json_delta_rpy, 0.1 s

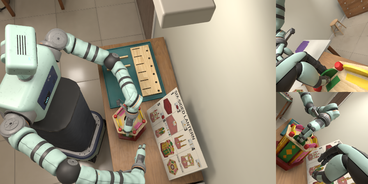R 585 -163 199, -3 32 -95, 7 94 32, 25, tips 13 21 104, 18 58 105, 3 59 105. L 494 -66 169, -2 -7 -100, -7 99 -7, 5, tips 13 -28 105, 20 -45 106, 6 -47 105. Base. Camera 601 -368 1439, -7 38 -92, 97 23 2

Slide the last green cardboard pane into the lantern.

{"left": {"grip": 0.22}}
